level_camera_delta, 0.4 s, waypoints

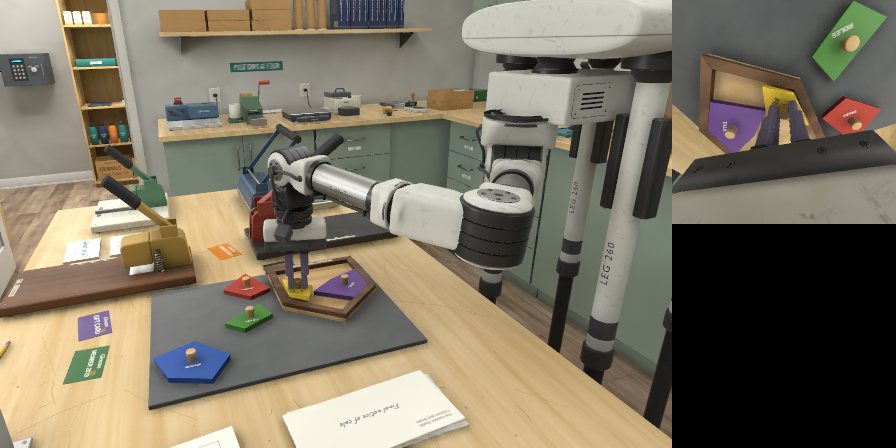R -82 424 793, 0 100 0, -99 0 -10, 14. Base. Camera 477, -1 36 93, 100 2 0

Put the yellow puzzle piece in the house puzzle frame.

R498510499500500500486 B500500500
